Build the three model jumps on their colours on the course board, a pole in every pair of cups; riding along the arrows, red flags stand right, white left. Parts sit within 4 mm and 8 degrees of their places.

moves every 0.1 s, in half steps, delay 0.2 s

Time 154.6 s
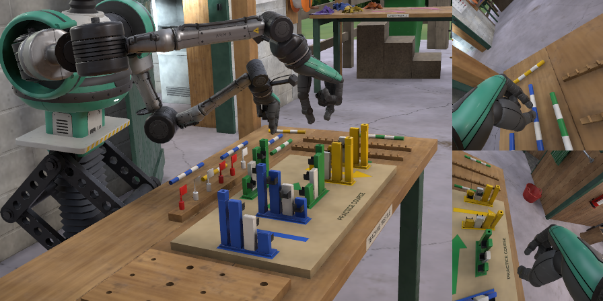C517 R539575553498600499591502541012t515528624i515566625m506543574r490540566l479539560e438528522 L525619697500600501472501404000t515463624i516443625m506456575r490460566l479461559e442607686

L500476500t500498500i500503500
L500450500t500496500i500505500e522494490
L500420500t500496500i500505500e533486448
L500398500t500496500i501504500e544476410
L497384499t500493498i501508497m500500499r500500499e553462398
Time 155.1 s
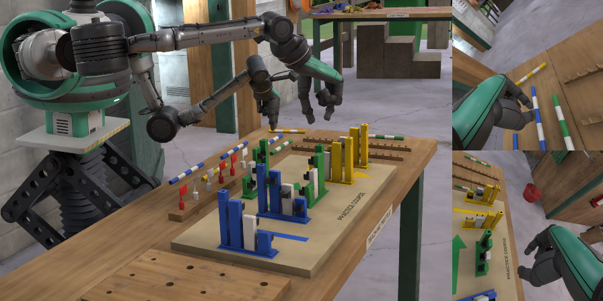C517 R539575553498600499591502541012t515528624i515566625m506543574r490540566l479539560e438528522 L525612697500600501472501404000t515461624i516446626m506456575r490460566l479461559e446606681

L497384499t502483494i504518493m500500497r500500497l500500498e561450407
L498390501t501491497i501508497l501500497e560444422
L501400502t501497500i500499501m500500497r500500497l500500497e555442438
L500424500t500497499r499499499l500500499e541452459
L500448500t501493498i501504499e527466474
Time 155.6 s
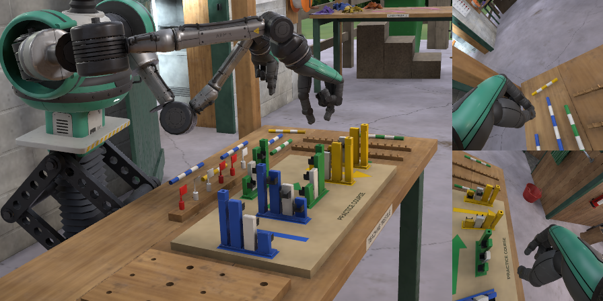C517 R539575553498600499591502541012t515528624i515566625m506543574r490540566l479539560e438528522 L525583697500600500472500404000t515460625i517450625m506456572r491460563l479461557e461593659

L498474501m500500499r500499499l500500499e514484488
Li501506498m500500498e504494495
Lt501495498i501505498
hold
L500500500r500500499
